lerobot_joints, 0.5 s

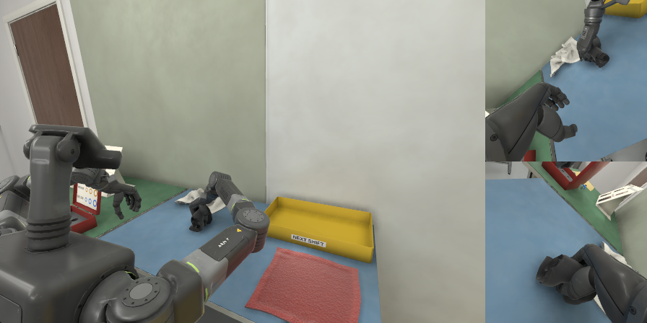R joints 101 14 -77 63 107 -71 -45, 609 28 16, 0 0 -100, 0 100 0, 13, tips 15 23 126, 21 52 126, 4 50 127, -13 48 122, -28 91 109. L joints 122 63 -73 137 83 -93 68, 420 203 131, 0 0 -100, -100 9 0, 44, tips 15 -17 124, 21 -76 125, 4 -77 125, -13 -77 122, -27 -79 110. Torso joints 125. Base. Camera -108 -483 523, 89 37 -27, 38 -93 -3
{"right_j1.pos": 101.3, "right_j2.pos": 14.5, "right_j3.pos": -77.3, "right_j4.pos": 63.2, "right_j5.pos": 106.7, "right_j6.pos": -71.4, "right_j7.pos": -44.8, "right_grip.pos": 14, "right_thumb_x.pos": 14.6, "right_thumb_y.pos": 23.1, "right_thumb_z.pos": 125.8, "right_index_x.pos": 21.4, "right_index_y.pos": 52.2, "right_index_z.pos": 126.2, "right_middle_x.pos": 4.0, "right_middle_y.pos": 50.1, "right_middle_z.pos": 126.7, "right_ring_x.pos": -12.5, "right_ring_y.pos": 47.6, "right_ring_z.pos": 122.1, "right_little_x.pos": -28.1, "right_little_y.pos": 90.6, "right_little_z.pos": 108.8, "left_j1.pos": 121.7, "left_j2.pos": 62.8, "left_j3.pos": -73.5, "left_j4.pos": 136.6, "left_j5.pos": 83.4, "left_j6.pos": -92.8, "left_j7.pos": 68.0, "left_grip.pos": 46, "left_thumb_x.pos": 14.9, "left_thumb_y.pos": -17.0, "left_thumb_z.pos": 124.5, "left_index_x.pos": 20.5, "left_index_y.pos": -76.0, "left_index_z.pos": 125.1, "left_middle_x.pos": 3.9, "left_middle_y.pos": -76.7, "left_middle_z.pos": 125.2, "left_ring_x.pos": -12.6, "left_ring_y.pos": -76.7, "left_ring_z.pos": 121.8, "left_little_x.pos": -27.4, "left_little_y.pos": -79.0, "left_little_z.pos": 109.6, "t1.pos": 124.5, "forward.pos": 0.0, "left.pos": 0.0, "turn_left.pos": 0.0}

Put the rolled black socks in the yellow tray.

{"right_j1.pos": 101.0, "right_j2.pos": 14.5, "right_j3.pos": -77.5, "right_j4.pos": 63.1, "right_j5.pos": 106.6, "right_j6.pos": -71.3, "right_j7.pos": -44.9, "right_grip.pos": 0, "right_thumb_x.pos": 16.5, "right_thumb_y.pos": 47.3, "right_thumb_z.pos": 119.8, "right_index_x.pos": 20.5, "right_index_y.pos": 42.0, "right_index_z.pos": 122.1, "right_middle_x.pos": 4.0, "right_middle_y.pos": 45.2, "right_middle_z.pos": 123.5, "right_ring_x.pos": -12.3, "right_ring_y.pos": 47.5, "right_ring_z.pos": 121.2, "right_little_x.pos": -27.3, "right_little_y.pos": 87.4, "right_little_z.pos": 109.9, "left_j1.pos": 121.7, "left_j2.pos": 62.8, "left_j3.pos": -73.5, "left_j4.pos": 136.6, "left_j5.pos": 83.5, "left_j6.pos": -92.8, "left_j7.pos": 67.9, "left_grip.pos": 46, "left_thumb_x.pos": 15.2, "left_thumb_y.pos": -17.2, "left_thumb_z.pos": 123.8, "left_index_x.pos": 20.6, "left_index_y.pos": -76.0, "left_index_z.pos": 125.2, "left_middle_x.pos": 3.9, "left_middle_y.pos": -76.3, "left_middle_z.pos": 125.2, "left_ring_x.pos": -12.6, "left_ring_y.pos": -76.9, "left_ring_z.pos": 121.8, "left_little_x.pos": -27.4, "left_little_y.pos": -79.2, "left_little_z.pos": 109.6, "t1.pos": 124.3, "forward.pos": 0.0, "left.pos": 0.0, "turn_left.pos": 0.0}
